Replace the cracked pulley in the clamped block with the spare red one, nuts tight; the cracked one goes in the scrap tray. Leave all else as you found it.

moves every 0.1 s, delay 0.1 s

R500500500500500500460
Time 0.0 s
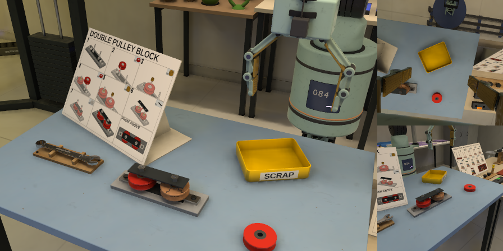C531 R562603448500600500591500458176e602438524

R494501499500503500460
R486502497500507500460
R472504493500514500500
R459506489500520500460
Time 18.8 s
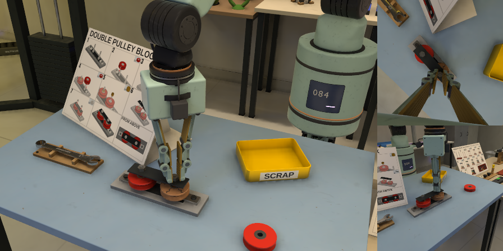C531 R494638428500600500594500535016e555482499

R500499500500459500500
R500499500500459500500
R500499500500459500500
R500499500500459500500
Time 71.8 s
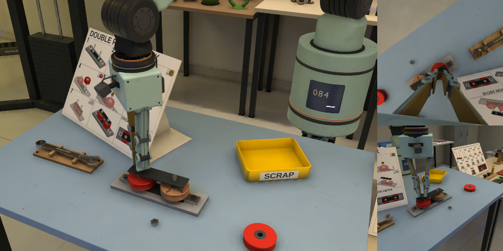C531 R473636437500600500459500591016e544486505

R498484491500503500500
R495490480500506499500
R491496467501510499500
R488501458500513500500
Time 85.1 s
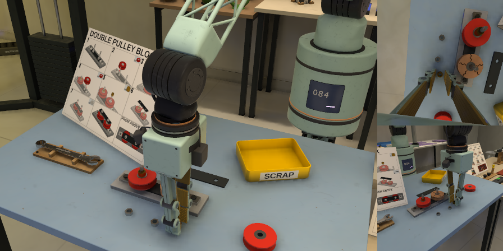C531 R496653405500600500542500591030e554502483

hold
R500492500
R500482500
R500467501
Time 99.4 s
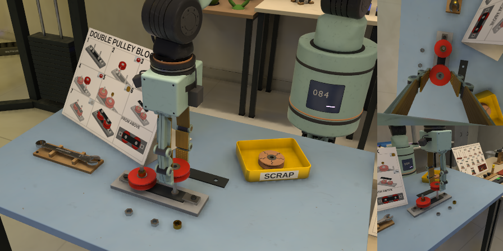C531 R494634428500600500543500590069e556479500

R500508500
R500506500
R500503500
hold
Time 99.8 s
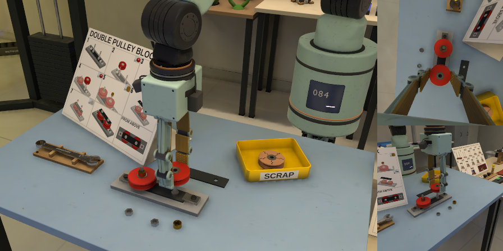C531 R494637428500600500543500590069e555481499

hold
hold
R500507500
R500514500
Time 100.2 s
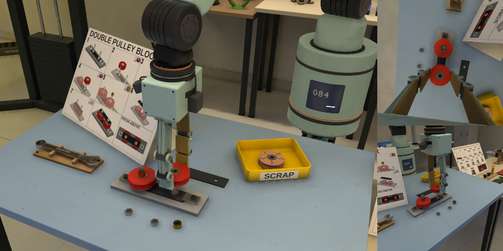C531 R494638428500600500543500590069e555482499

R500521500
R501521501
R500517501
R500511500500500500515
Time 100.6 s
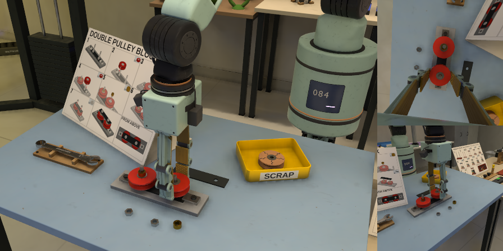C531 R494647428500600500543500590069e553486496

R500504500
hold
hold
hold
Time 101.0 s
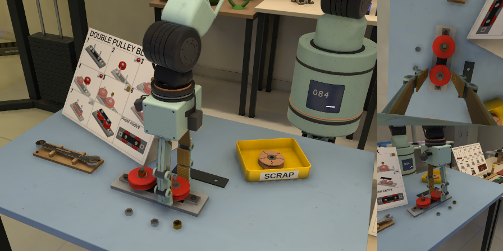C531 R494648428500600500543500590084e553487496

hold
R500492500
R500482500
R501469500
R501463499500500500460
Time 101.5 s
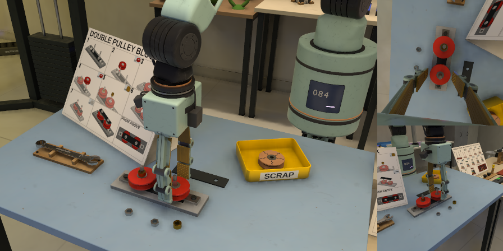C531 R494644428500600500543500590084e554485497

R501468494500500500460
R501478487501500499460
R501492473501500499460
R502499461
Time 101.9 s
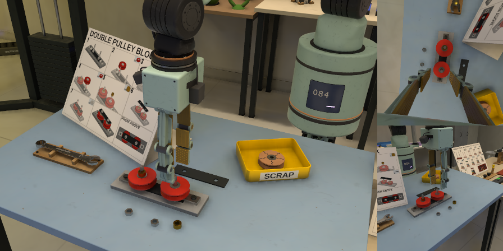C531 R494631425500600499543501590060e557479500

R504508457
R504516461
R502526474
R501532485
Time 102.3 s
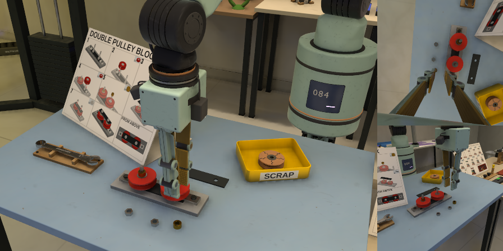C531 R496634407500600501543499590034e557493488

R500528494
R500518498
R500508500
hold
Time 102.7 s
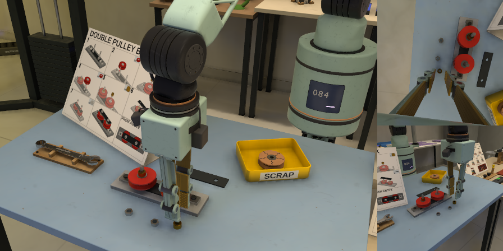C531 R496643405500600501543499590034e556498485

hold
hold
R499506500
R499512500
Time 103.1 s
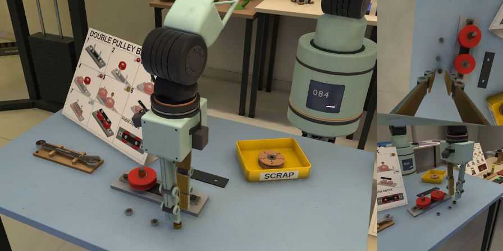C531 R496644405500600500543500590034e556497485

R499517500
R500518500
R500515500
R500511500
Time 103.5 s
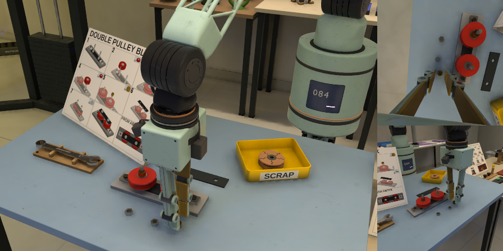C531 R496651405500600500543500590034e554502483

R500505500
hold
hold
R500500500500500500479
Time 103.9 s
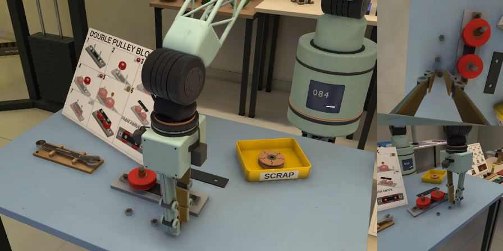C531 R496653405500600500543500590034e554502483

hold
hold
hold
hold
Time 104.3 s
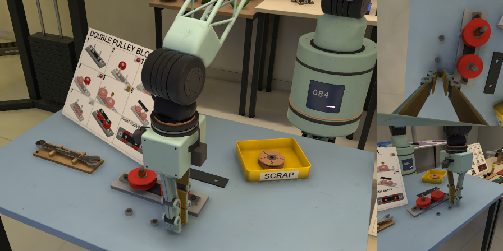C531 R496653405500600500543500590018e554503483

hold
R500499500500500500493
R500500500500500500504
R500500500
hold
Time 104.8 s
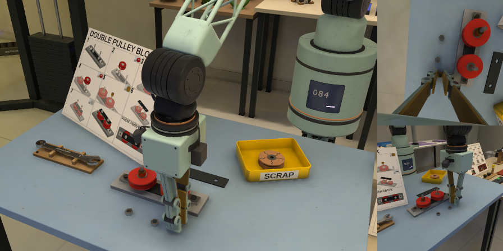C531 R496653405500600500543500590018e554503483

hold
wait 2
R500491500
R500480500
R500465500
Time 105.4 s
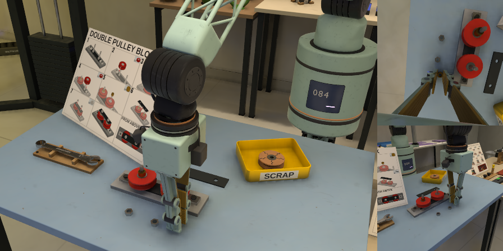C531 R496651405500600500543500590018e555500484

R500457502
R499456510
R498465520
R497481534
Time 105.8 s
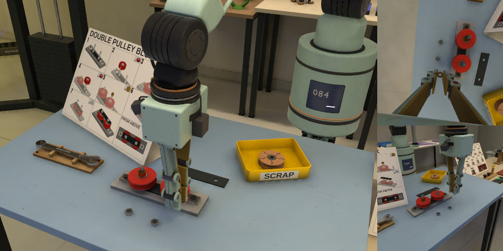C531 R495635407499600499543501590018e558491488

R497492544
R496500541
R497503532
R499508519
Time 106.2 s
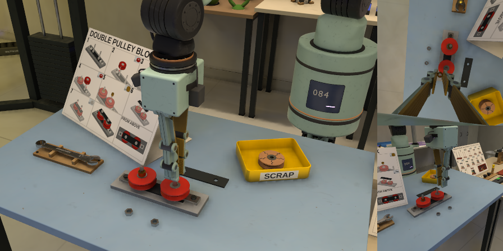C531 R494630423500600498543502590018e557480499

R500511508
R500508501
hold
R500500500
